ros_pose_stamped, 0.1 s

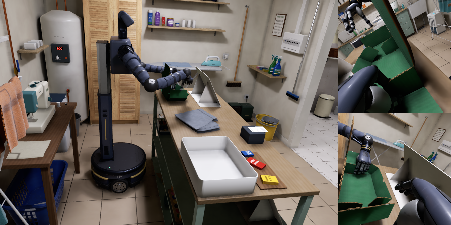R 533 -190 174, -6 35 -93, 56 79 26, 96, tips 15 -13 123, 21 105 125, 4 106 126, -12 107 122, -28 105 102. L 478 139 18, -17 -21 -96, -7 98 -21, 0, tips 18 -41 123, 21 -53 126, 5 -54 125, -13 -47 121, -27 -49 109. Base. Camera 2 -2078 769, 20 90 -40, 98 -19 7
right_pose: {position: {x: 0.5335, y: -0.1899, z: 0.1741}, orientation: {x: -0.282, y: -0.942, z: -0.162, w: 0.083}}
right_gripper: {position: 0.0960}
right_thumb: {thumb_x: 0.0152, thumb_y: -0.0126, thumb_z: 0.1229}
right_index: {index_x: 0.0214, index_y: 0.1046, index_z: 0.1246}
right_middle: {middle_x: 0.0042, middle_y: 0.1064, middle_z: 0.1256}
right_ring: {ring_x: -0.0123, ring_y: 0.1068, ring_z: 0.1219}
right_little: {little_x: -0.0280, little_y: 0.1047, little_z: 0.1020}
left_pose: {position: {x: 0.4779, y: 0.1390, z: 0.0181}, orientation: {x: 0.025, y: -0.990, z: 0.106, w: 0.091}}
left_gripper: {position: 0.0000}
left_thumb: {thumb_x: 0.0182, thumb_y: -0.0407, thumb_z: 0.1235}
left_index: {index_x: 0.0208, index_y: -0.0531, index_z: 0.1263}
left_middle: {middle_x: 0.0045, middle_y: -0.0536, middle_z: 0.1247}
left_ring: {ring_x: -0.0126, ring_y: -0.0470, ring_z: 0.1206}
left_little: {little_x: -0.0274, little_y: -0.0492, little_z: 0.1093}
base: {forward: 0.0000, left: 0.0000, turn_left: 0.000}

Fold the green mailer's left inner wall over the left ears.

right_pose: {position: {x: 0.5709, y: -0.1948, z: 0.1551}, orientation: {x: -0.405, y: -0.893, z: -0.137, w: 0.142}}
right_thumb: {thumb_x: 0.0148, thumb_y: -0.0122, thumb_z: 0.1236}
right_index: {index_x: 0.0214, index_y: 0.1052, index_z: 0.1248}
right_middle: {middle_x: 0.0043, middle_y: 0.1057, middle_z: 0.1259}
right_ring: {ring_x: -0.0123, ring_y: 0.1062, ring_z: 0.1219}
right_little: {little_x: -0.0278, little_y: 0.1046, little_z: 0.1020}
left_pose: {position: {x: 0.4781, y: 0.1390, z: -0.0057}, orientation: {x: 0.029, y: -0.988, z: 0.107, w: 0.104}}
left_gripper: {position: 0.0005}
left_thumb: {thumb_x: 0.0178, thumb_y: -0.0606, thumb_z: 0.1156}
left_index: {index_x: 0.0194, index_y: -0.0390, index_z: 0.1204}
left_middle: {middle_x: 0.0046, middle_y: -0.0496, middle_z: 0.1232}
left_ring: {ring_x: -0.0128, ring_y: -0.0476, ring_z: 0.1213}
left_little: {little_x: -0.0271, little_y: -0.0495, little_z: 0.1092}
base: {forward: -0.0001, left: 0.0000, turn_left: 0.000}
